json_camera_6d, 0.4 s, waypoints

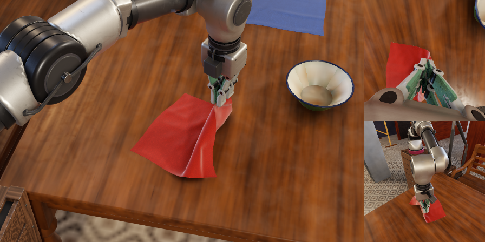R 88 -60 1299, 2 64 77, 79 46 -41, 2. Camera 1789, 1 -66 -75
{"arm": {"position": [0.088, -0.060, 1.299], "rotation": [0.611, -0.616, 0.497, 0.791, 0.456, -0.408], "gripper": 0.002}}

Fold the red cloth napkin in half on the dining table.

{"arm": {"position": [0.031, -0.075, 1.350], "rotation": [0.607, -0.602, 0.519, 0.795, 0.460, -0.396], "gripper": 0.000}}
